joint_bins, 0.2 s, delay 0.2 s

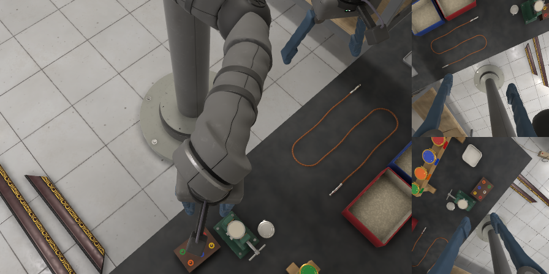R joints 77 -24 63 82 -21 -140 39, 594 -357 203, -1 -1 -100, -62 -78 1, 47. L joints 99 15 -82 92 143 -124 94, 492 -6 290, 0 0 -100, -47 -88 0, 124. Camera 715 -454 880, -32 24 -92, 59 81 1

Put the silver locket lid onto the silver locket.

123 131 124 100 128 149 159 96 128 128 128 128 128 128 128 255
